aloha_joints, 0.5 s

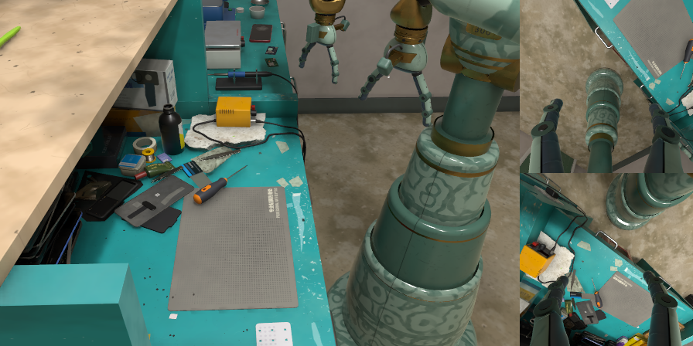R joints -21 79 -12 143 53 -79 -30, 195 -250 980, 3 -1 -100, 7 100 -1, 77, tips 0 -45 98, 0 43 99. L joints 71 19 -74 102 -108 102 -12, 357 -3 1065, 0 0 -100, 0 -100 0, 83, tips 0 50 96, 0 -49 97. Torso joints 514. Camera 875 229 1377, -57 -53 -63, -69 73 0
[1.237, 0.337, -1.291, 1.772, -1.881, 1.782, -0.216, 1.00, 0.000, 0.050, 0.096, 0.000, -0.049, 0.097, -0.359, 1.371, -0.208, 2.493, 0.933, -1.374, -0.526, 0.93, 0.000, -0.045, 0.098, 0.000, 0.043, 0.099, 0.514]

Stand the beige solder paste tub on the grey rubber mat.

[1.237, 0.338, -1.292, 1.773, -1.881, 1.782, -0.216, 1.00, 0.000, 0.050, 0.096, 0.000, -0.049, 0.097, 0.106, 1.241, -0.203, 2.366, 0.989, -1.717, -0.256, 0.42, 0.000, -0.023, 0.098, 0.000, 0.013, 0.097, 0.514]
